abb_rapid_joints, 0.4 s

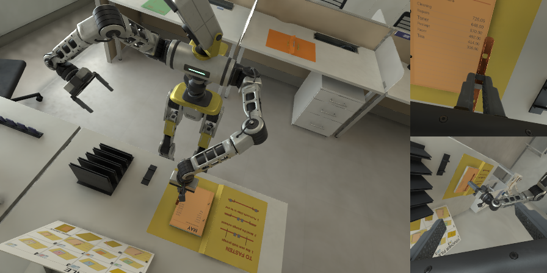R joints 135 10 129 103 64 106 60, 369 -317 334, 17 88 -45, -69 43 58, 110. L joints 94 18 -123 75 -76 61 51, 510 110 83, 0 0 -100, -1 -100 0, 14. Torso joints 462. Base. Camera 910 161 1064, -59 -3 -80, -29 94 17
T_ROB_R: MoveAbsJ [135.4,9.9,129.3,102.7,63.7,106.0,60.2], vmax, fine, tool0;
T_ROB_R: g_MoveTo 110.0;
T_ROB_L: MoveAbsJ [94.4,18.0,-122.9,74.7,-76.2,61.2,51.1], vmax, fine, tool0;
T_ROB_L: g_MoveTo 13.5;
Set_torso [462.0];
Set_base [0.0,0.0,0.0];

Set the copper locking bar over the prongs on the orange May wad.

T_ROB_L: MoveAbsJ [93.2,27.6,-122.5,69.5,-75.4,62.6,36.8], vmax, fine, tool0;
T_ROB_L: g_MoveTo 0.0;
Set_base [0.2,0.1,0.0];
